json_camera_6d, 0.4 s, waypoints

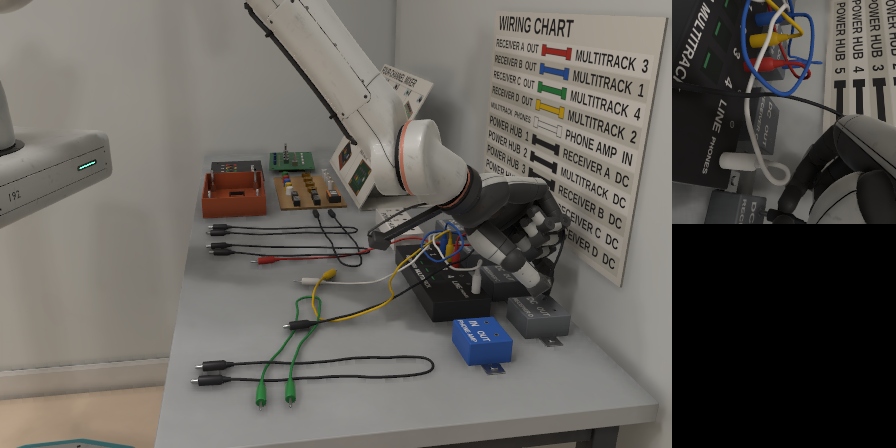R 295 85 847, 65 76 -3, 42 -33 85, 0, tips 23 54 155, 26 80 158, 9 64 89, -15 62 79, -32 59 72. Base. Camera 422, 0 -94 -34
{"arm": {"position": [0.295, 0.085, 0.847], "rotation": [-0.630, 0.567, 0.530, 0.420, -0.325, 0.848], "gripper": 0.000, "thumb": [0.023, 0.054, 0.155], "index": [0.026, 0.080, 0.158], "middle": [0.009, 0.064, 0.089], "ring": [-0.015, 0.062, 0.079], "little": [-0.032, 0.059, 0.072]}, "base": [0.000, 0.000, 0.000]}

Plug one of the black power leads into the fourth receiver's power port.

{"arm": {"position": [0.290, 0.089, 0.849], "rotation": [-0.634, 0.565, 0.528, 0.419, -0.322, 0.849], "gripper": 0.000, "thumb": [0.026, 0.070, 0.147], "index": [0.029, 0.064, 0.149], "middle": [0.009, 0.064, 0.089], "ring": [-0.014, 0.061, 0.080], "little": [-0.031, 0.059, 0.072]}, "base": [0.000, 0.000, 0.000]}
